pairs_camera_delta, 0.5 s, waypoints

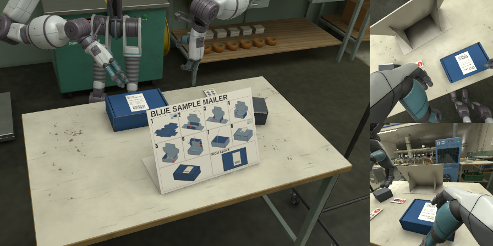R -274 -209 1597, 51 58 64, 33 56 -76, 113, tips 21 -8 153, 30 125 155, 5 125 155. L -10 -283 1571, -44 9 89, -28 -96 -4, 71, tips 22 -12 153, 30 -103 155, 6 -103 155. Base. Camera 1019, 8 -78 -62

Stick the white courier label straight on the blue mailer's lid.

R: position x=-95 y=+0 z=-88 rotation rx=+0.2 ry=+0.0 rz=-0.1 grip=-1 thumb thumb_x=+0 thumb_y=+1 thumb_z=+0 index index_x=+0 index_y=+0 index_z=+0 middle middle_x=+0 middle_y=+0 middle_z=+0 | L: position x=+0 y=+1 z=+0 rotation rx=+0.0 ry=+0.0 rz=+0.0 grip=-1 thumb thumb_x=+0 thumb_y=+0 thumb_z=+0 index index_x=+0 index_y=+0 index_z=+0 middle middle_x=+0 middle_y=+0 middle_z=+0 | base forward=+0 left=+0 turn_left=+0.0
